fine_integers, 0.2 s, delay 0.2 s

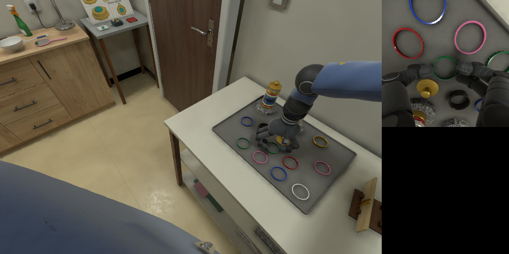R 692 63 18, 0 0 -100, -34 94 0, 48, tips 0 -37 162, 15 33 160, -15 34 160. Camera 117 46 703, 49 41 -77, 64 -77 0
69235,6321,1784,-5339,30933,-17,4841,0,-3728,16172,1517,3341,15974,-1517,3386,16021

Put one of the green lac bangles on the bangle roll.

70741,6150,7096,-5202,30958,14,3345,0,-3225,15871,1517,2953,15877,-1517,2998,15874
